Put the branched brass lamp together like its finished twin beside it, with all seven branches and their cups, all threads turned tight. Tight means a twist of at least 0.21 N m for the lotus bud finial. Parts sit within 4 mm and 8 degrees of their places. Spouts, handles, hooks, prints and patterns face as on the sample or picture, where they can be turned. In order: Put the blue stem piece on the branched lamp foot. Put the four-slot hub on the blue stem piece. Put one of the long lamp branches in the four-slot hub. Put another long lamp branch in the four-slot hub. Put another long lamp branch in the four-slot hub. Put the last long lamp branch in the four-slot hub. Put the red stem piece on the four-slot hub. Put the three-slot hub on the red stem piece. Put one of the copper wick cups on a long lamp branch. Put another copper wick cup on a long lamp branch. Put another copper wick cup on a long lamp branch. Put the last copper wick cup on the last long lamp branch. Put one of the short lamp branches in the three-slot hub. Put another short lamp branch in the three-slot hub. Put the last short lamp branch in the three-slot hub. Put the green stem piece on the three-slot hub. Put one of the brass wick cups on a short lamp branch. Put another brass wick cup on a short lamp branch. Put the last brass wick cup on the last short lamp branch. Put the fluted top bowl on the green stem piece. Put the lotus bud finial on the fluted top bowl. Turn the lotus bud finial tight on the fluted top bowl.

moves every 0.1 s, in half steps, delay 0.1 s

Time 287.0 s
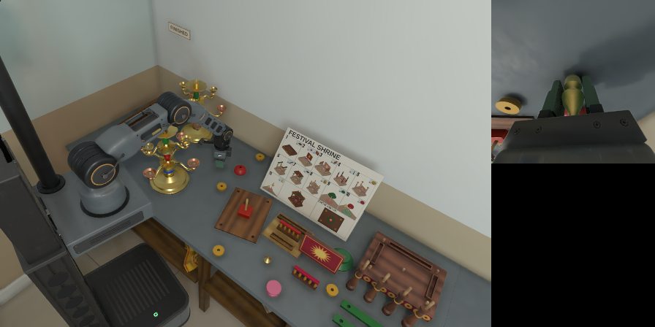C545 R495774526500600501513499599031e453667480

R503462495500498500500
R515446481500492500500
R528438463500486500500
R538430448500480500500
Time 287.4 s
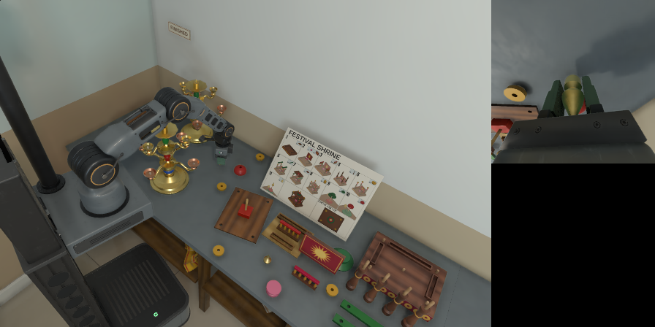C545 R497766523500600501509499600031e453662478

R543424439500478500500
R548422435499476502500
R548422435497476501500
R548422435497476501500
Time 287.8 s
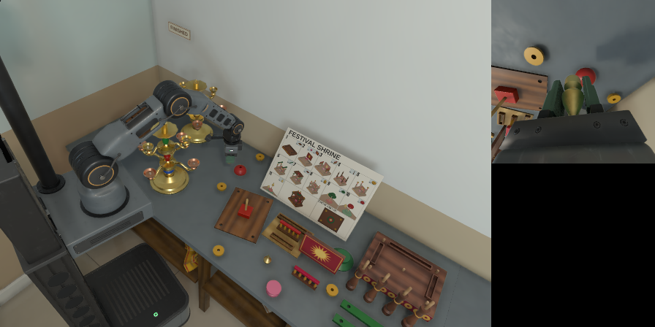C545 R507750510500600501493499600031e455650469

R546422434500476500500
R547422432500476500500
R549422433500476500500
R548422435500476500500
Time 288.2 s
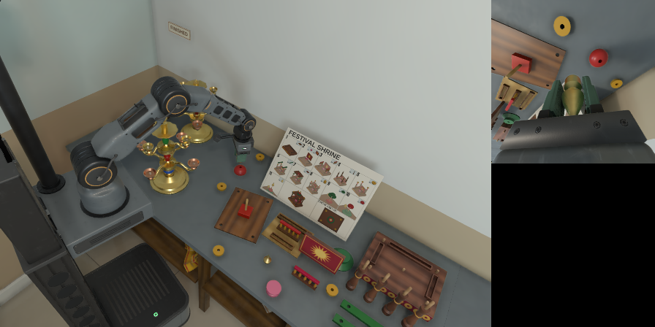C545 R517734496500600501475499597031e455641459

R548422435500474500500
R548422435498474499500
R548422435498474499500
R548424435500476500500
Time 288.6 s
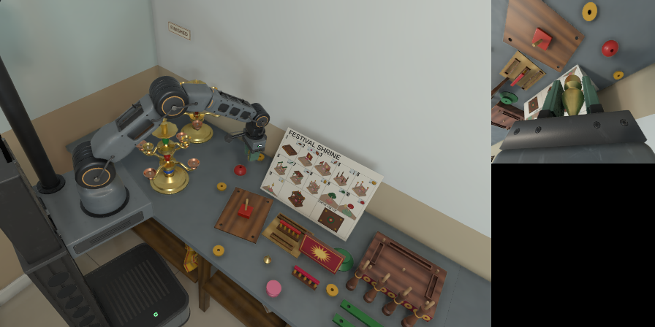C545 R527717482500600500457500590031e456636450

R549422433500476500500
R550422436500474500500
R550424436500472500500
R546428439500472500500
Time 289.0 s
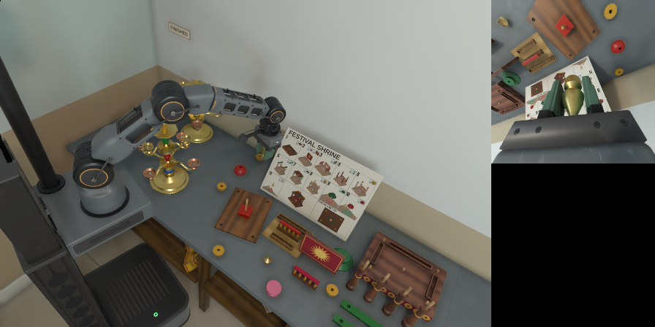C545 R537701468500600500441500581031e458635443

R541432443500476500500
R531448458500480500500
R522466473498486499500
R510484487
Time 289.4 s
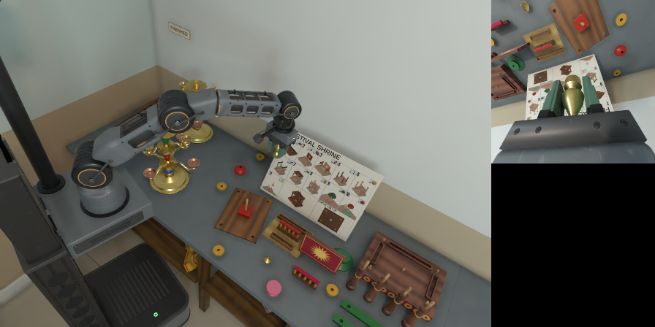C545 R545688458500600501428499570031e463639438

R502494497500498500500
hold
hold
hold
hold
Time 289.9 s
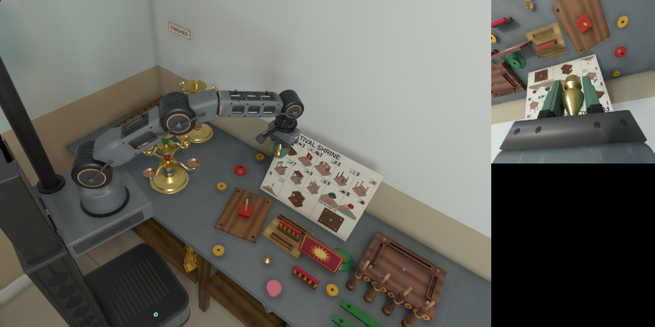C545 R546687457500600500427500568031e464641438

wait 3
B497500504
B489500514
R500498500 B477499530
R497496501 B465498548
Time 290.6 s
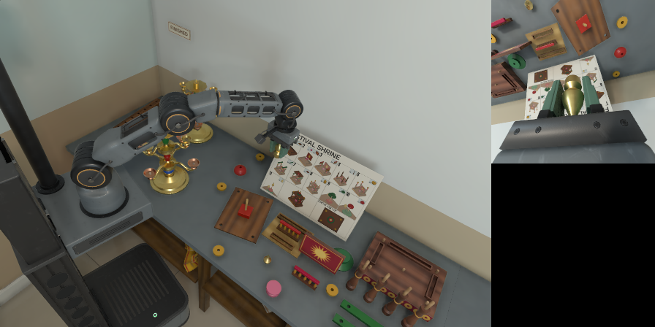C545 R545687457500600500427500568031e462641437

R495496504 B456497563
B448496571
B442495577
R498498499 B439495579
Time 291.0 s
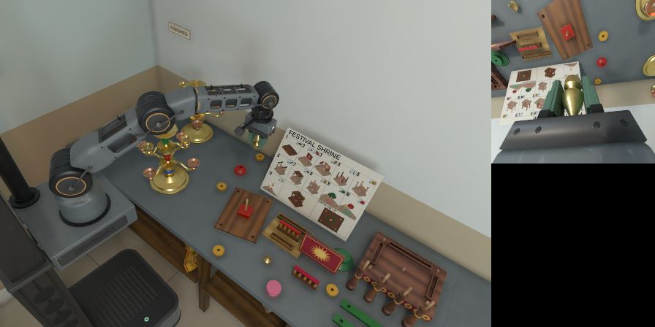C545 R524687469500600500417500556031e445641436

B439494578
B442495574
R500500500 B447495566
R501500498 B455496554
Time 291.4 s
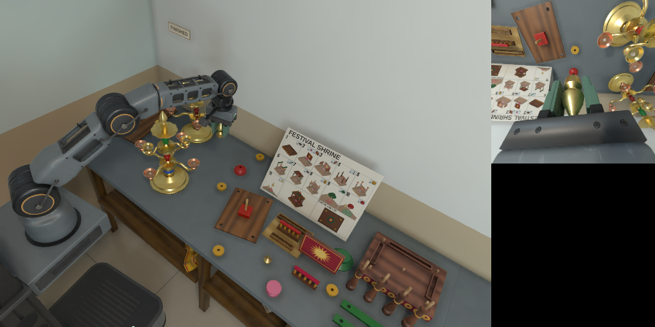C545 R490687479500600500407500536031e421641431

R503500499 B465497542
B477498525
R504502500 B489498510
R504502500
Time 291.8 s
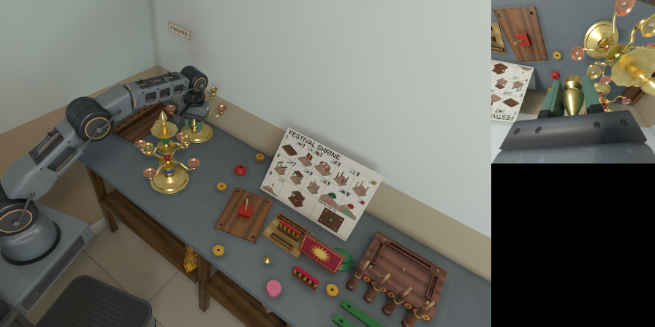C545 R469687481500600500403500523031e407641424

hold
R500498500
hold
hold
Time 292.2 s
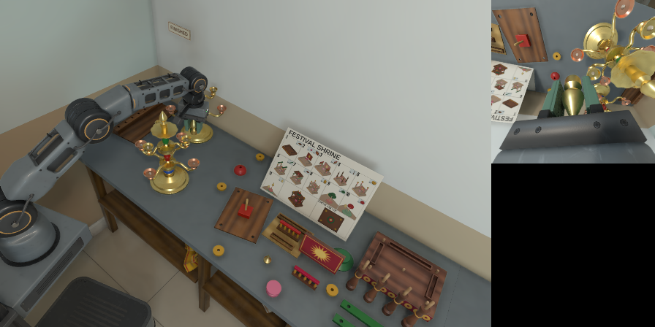C545 R469687480500600500403500523031e407641423

hold
B502500501
B508500503
B518500508
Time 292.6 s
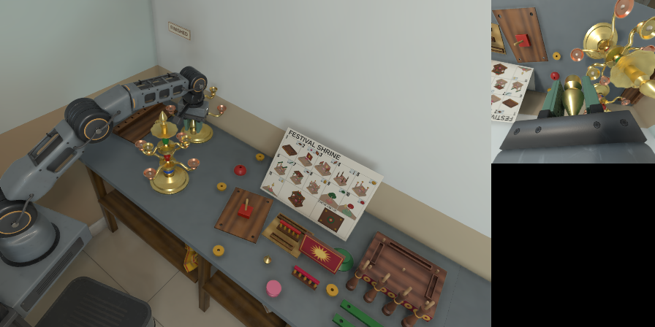C545 R469687481500600500403500523031e407641424

B530500516
B541501526
B549502532
R498500503 B556503534
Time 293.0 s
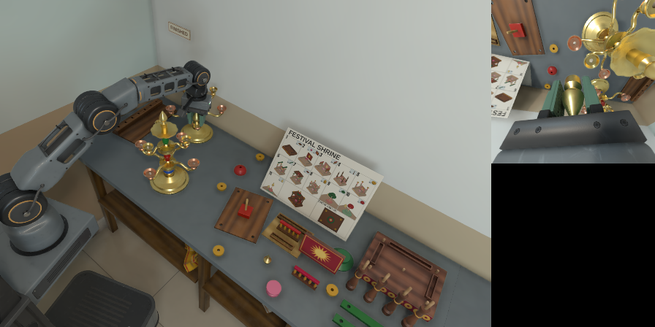C545 R471687494500600500402500521031e410641436

B562503534
B567503534
B569503534
B569504534
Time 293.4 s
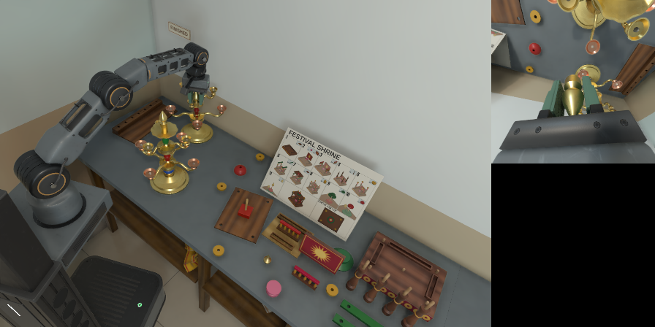C545 R466687529500600500401500512031e411641465

B566504533
B562503528
B557503523
B550502520
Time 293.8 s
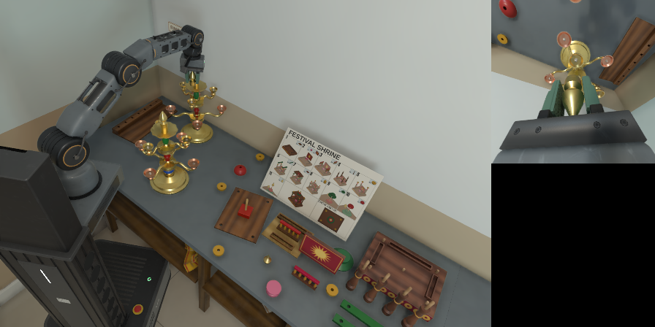C545 R458687566500600500400500502031e410641497

B541502517
R500496496 B531502512
B520502508
B509501501
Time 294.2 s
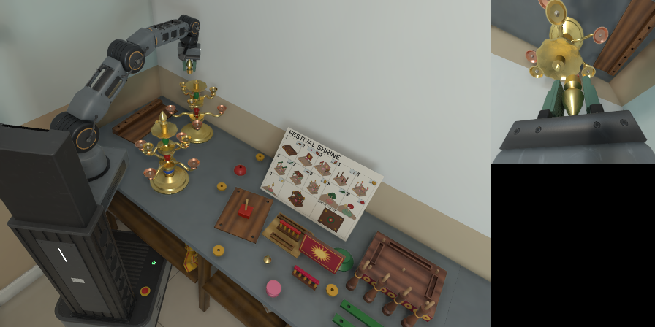C545 R452687589500600500400500496031e408641517

hold
hold
hold
hold
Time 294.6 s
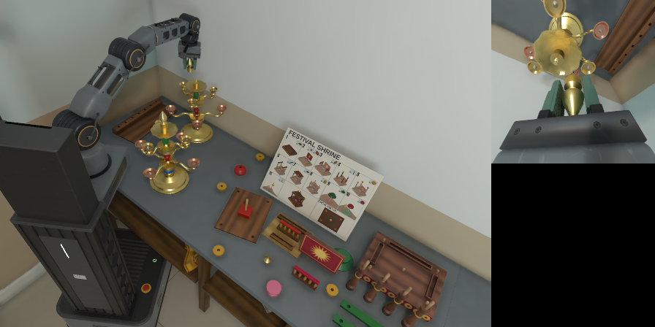C545 R453687591500600500400500496031e408641519

R516504493500494500500 B500500500
R531508485500488500500
R536510486500488500500
R526508490500490500500
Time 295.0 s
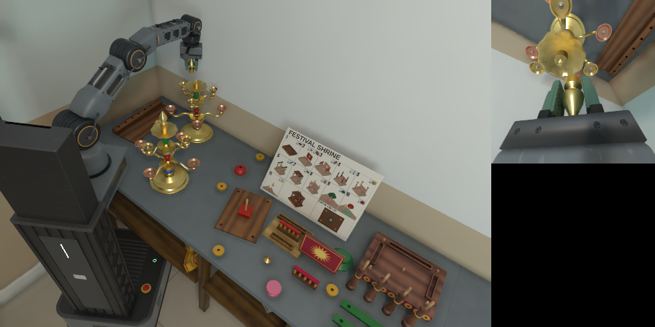C545 R456688589500600500400500492031e410642519

R515504494
hold
hold
hold
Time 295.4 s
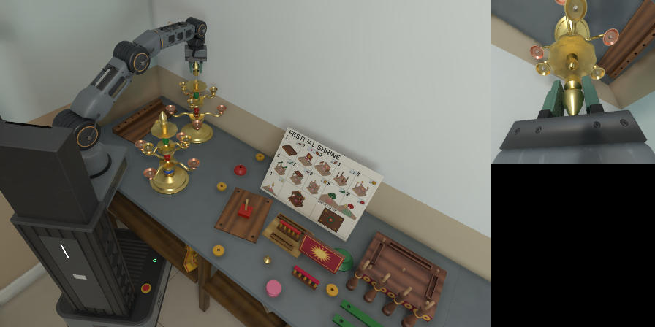C545 R460689588500600500401500488031e412643519

hold
hold
R501506487500500500504
R502514476
R502518480
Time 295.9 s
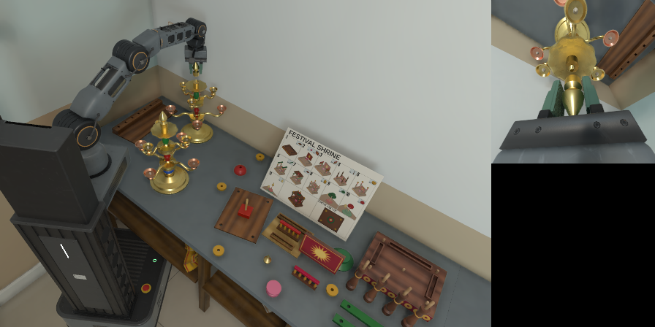C545 R460690586500600500401500488031e412642518

R500518491
R498516499
R500514500
R500514500
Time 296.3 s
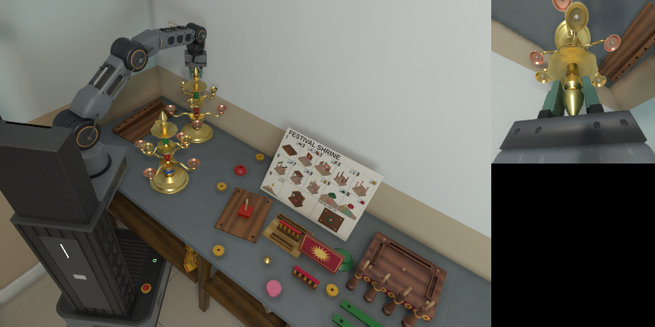C545 R460694585500600500401500488031e411639516

R500516500
hold
hold
R499502502
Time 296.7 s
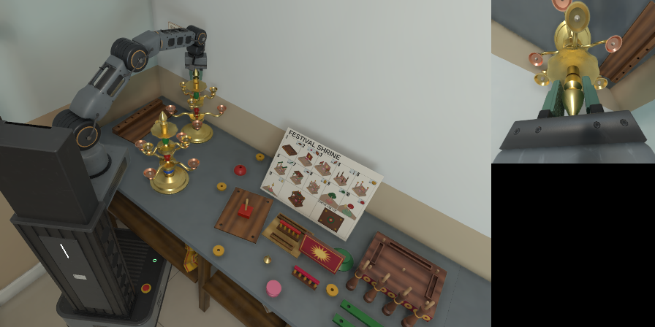C545 R460696584500600500401500488031e411640516

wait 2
R499502502501544498500
R499502502501588498500
R499502502500610500500
R499502502500612500500
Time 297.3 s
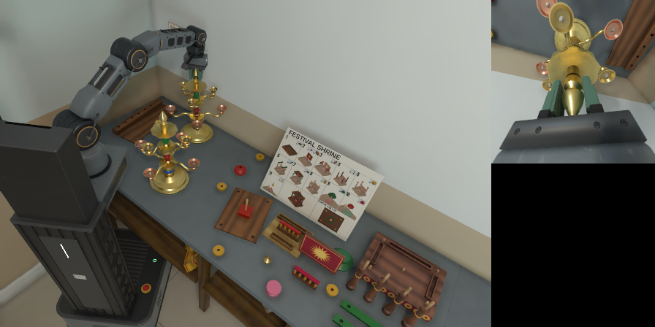C545 R460696585500600501404500528031e411639516

R499502502500612500500
R497502501500610500500
R497502501500610500500
R497502501500612500500
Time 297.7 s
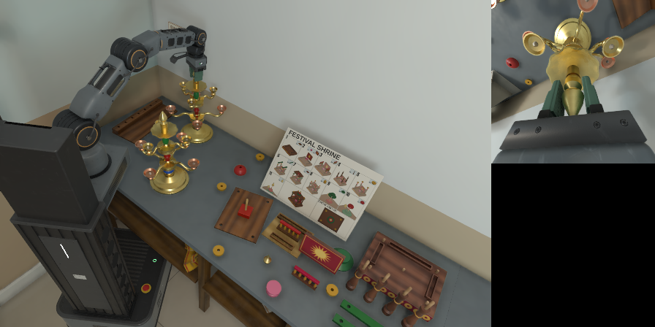C545 R460696584500600501453499588031e411639516

R497502501499612502500
R496502503499612502500
R496502503498612499500
R498502503498612499500
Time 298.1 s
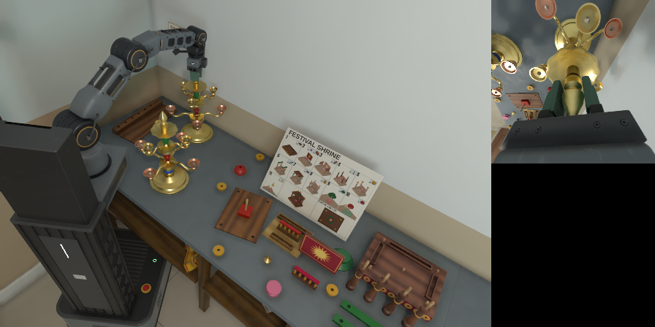C545 R460696584500600501522499598031e411639516

R498502503500610500500
R498502503500610500500
R498502503500612500500
R497502505500612500500
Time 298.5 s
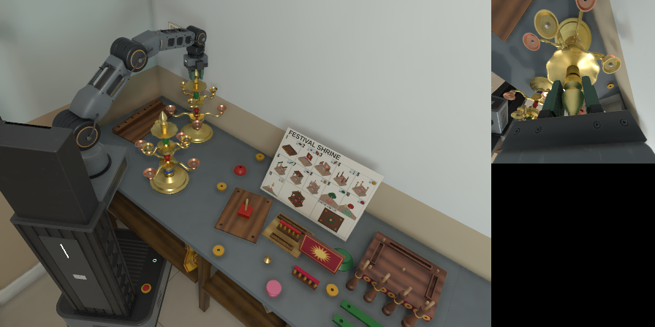C545 R460696584501600500590499543031e411639516

R497502505500610500500
R499502506500604500500
R500502504500568500500
hold
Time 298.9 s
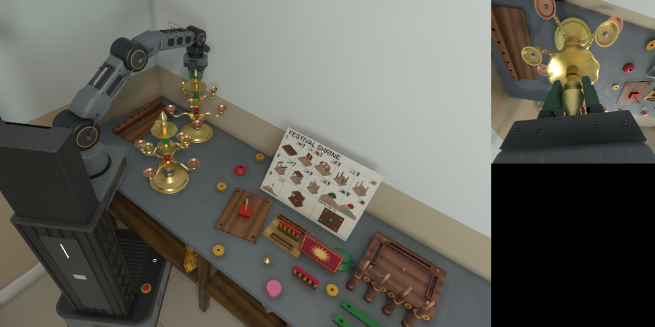C545 R460696584500600500595500470031e411639516

hold
hold
R500502504500500500510
R500502504500500500509
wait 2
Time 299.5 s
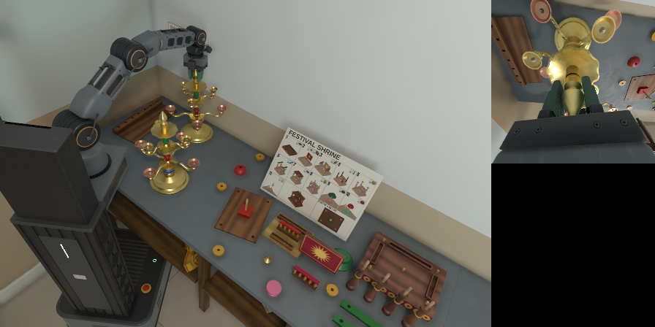C545 R460696584500600500594500466034e411639516

hold
hold
R500500500500476500500
R500500500502432501500
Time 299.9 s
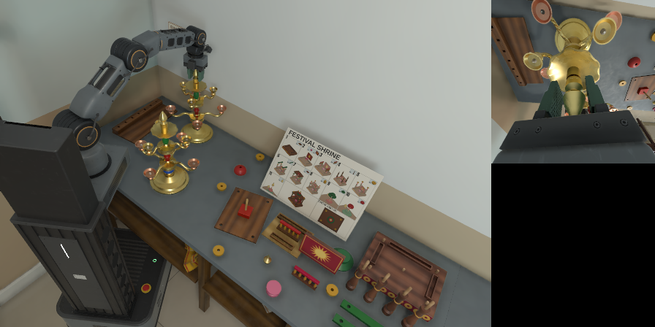C545 R460697585500600500595500467040e411640516

R500500500502400501500
R500498500500390500500
R500500500500390500500
R500500500500388500500
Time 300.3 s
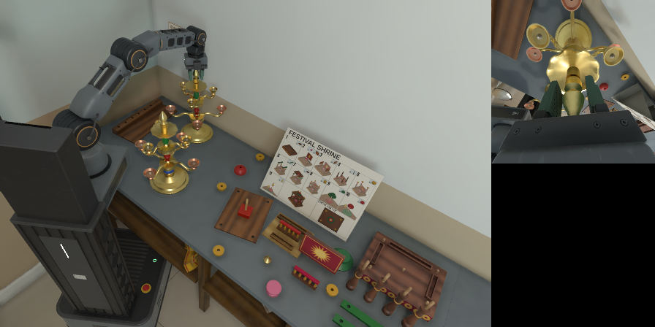C545 R460697585500600500593500537040e411639516

R500500500500388500500
R500500500500388500500
R500500500500388500500
R500500500500388500500
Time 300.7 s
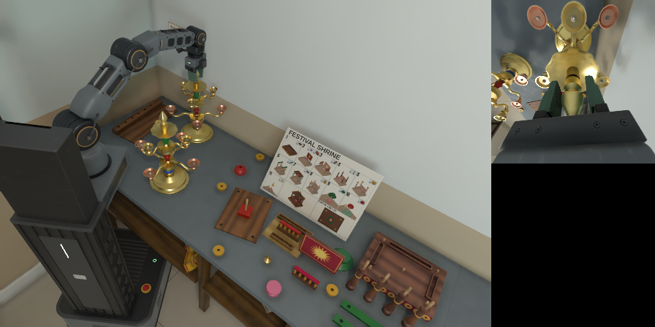C545 R460697585500600500537500593040e411639516

R500500500500388500500
R500500500500388500500
R500500500502388501500
R500500500500388500500
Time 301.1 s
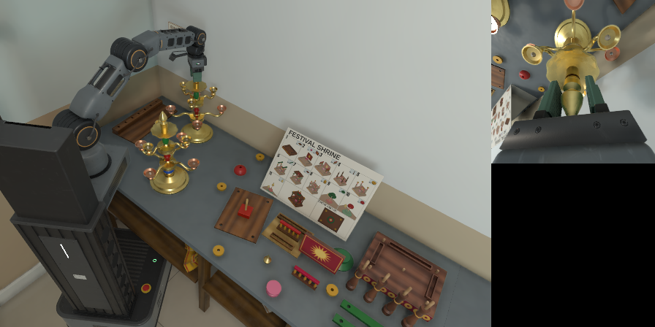C545 R460697585501600500457500590040e411639516

R500500500500388500500
R500500500500388500500
R500500500500388500500
R500498500500388500500
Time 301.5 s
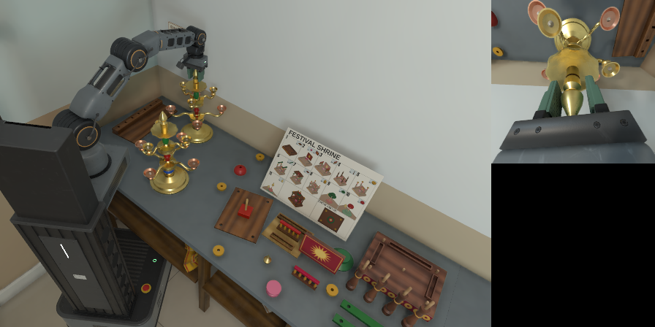C545 R460697585500600501405500530040e411639516

R500500500500388500500
R500500500500388500500
R500500500500388500500
R500500500500388500500
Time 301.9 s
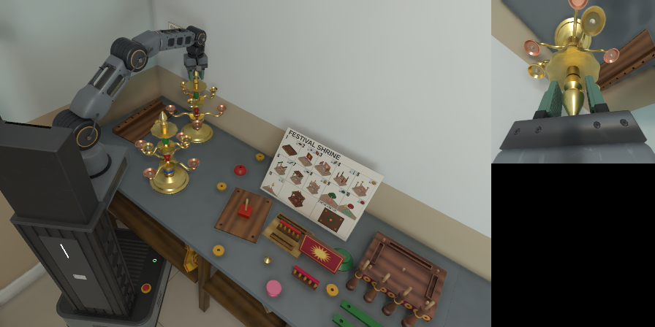C545 R460697585500600501413500451040e411639516

R500500500500388500500
R500500500500388500500
R500500500500388500500
R500500500500388500500
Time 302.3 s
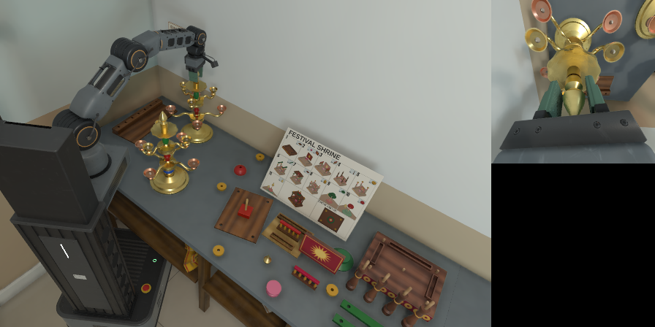C545 R460697585500600500477500403040e411639516

R500500500500388500500
R500500500500388500500
R500500500500412500500
R500500500500456500500
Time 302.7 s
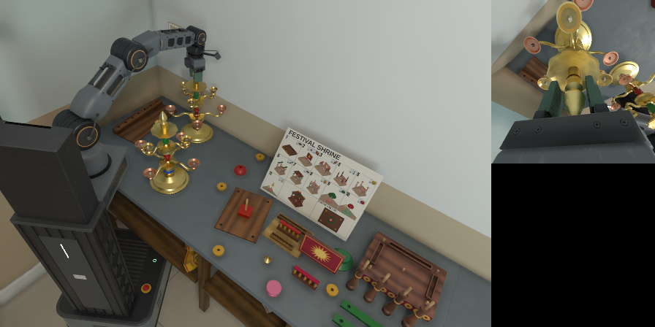C545 R460697585500600500554500416040e411640516

hold
hold
R500500500500500500493
hold
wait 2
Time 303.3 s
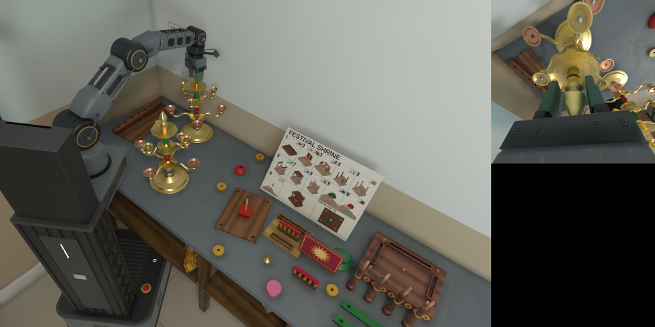C545 R460697585500600500563500422040e411640516

R499498502502500501493
hold
hold
hold
R499500502500526500493
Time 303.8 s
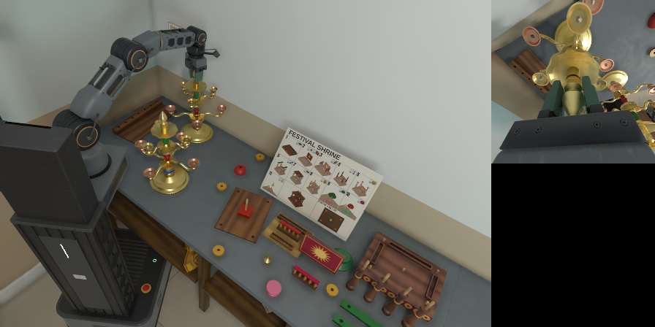C545 R460697584500600500563500422031e411639516

R499500502500568500504
R499498502500600500500
R499498502500612500500
R498498503500614500500
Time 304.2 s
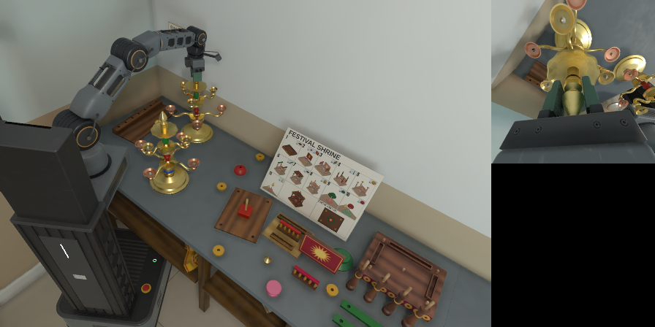C545 R460697584500600500526500404031e411639516

R498498503500614500500
R498498503500614500500
R498498503500614500500
R498498503500614500500
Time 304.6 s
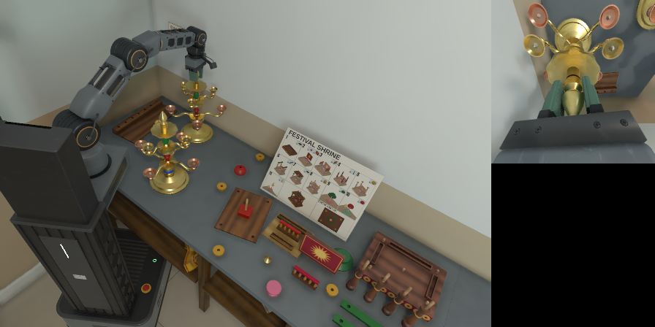C545 R460697584500600501447501415031e411639516

R498498503500614500500
R498498503500614500500
R498498503500614500500
R498498503499612502500
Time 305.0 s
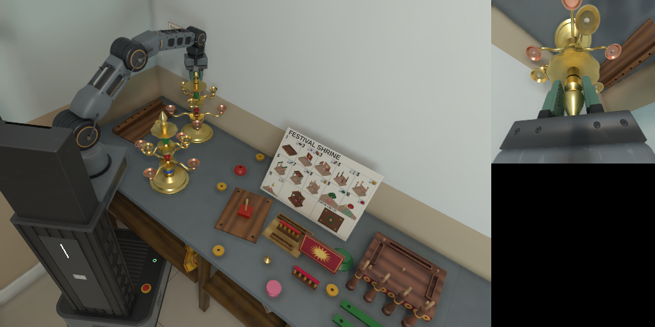C545 R460697584500600501402501481031e411639516

R500498504499612502500
R500498504500614500500
R500498504500614500500
R500498504500614500500
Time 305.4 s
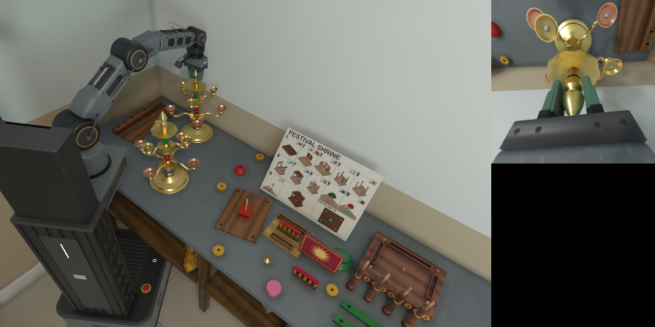C545 R460697584500600500419500559031e411639516

R500498504501614498500
R500498504501614498500
R501498503500614500500
R501498503500614500500
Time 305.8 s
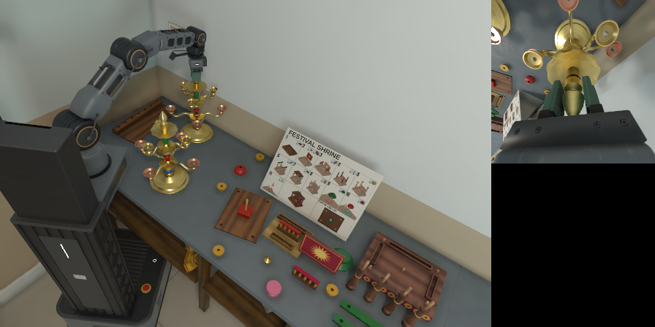C545 R460697584500600500477500597031e411639516

R501498503498614499500
R501498503498614499500
R501498503500614500500
R499498502500614500500
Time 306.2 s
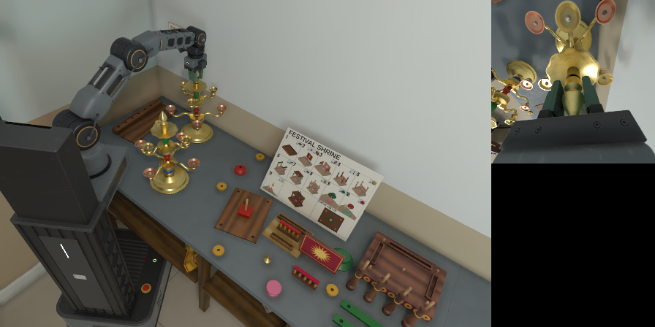C545 R460697584500600500564500577031e411639516

R499498502500614500500
R499498502500612500500
R499498502500612500500
R499498502500588500500
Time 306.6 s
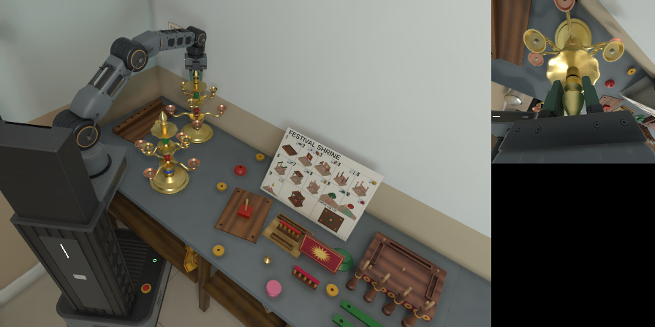C545 R460697584500600500600500505031e411639516

R499496502500544500500
hold
R499496502500502500500
hold
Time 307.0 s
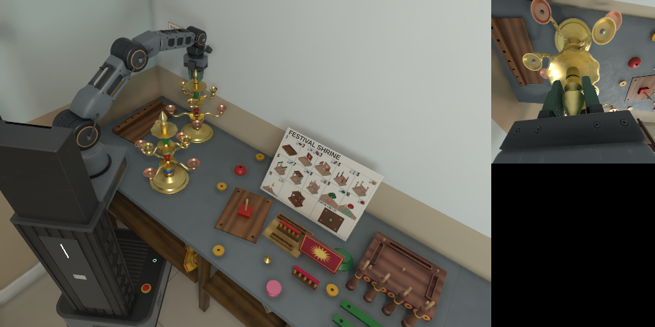C545 R460697584500600500594500465031e411639516

hold
R499496502500498500510
R499496502500498500509
hold
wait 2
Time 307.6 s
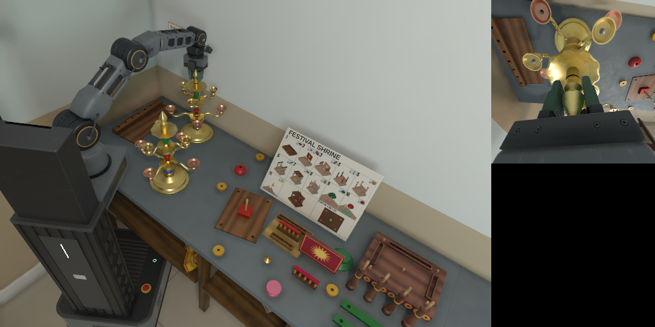C545 R460697585500600500594500465034e411639516

hold
R500502500500476500500
R500502500500432500500
R500500500500400500500
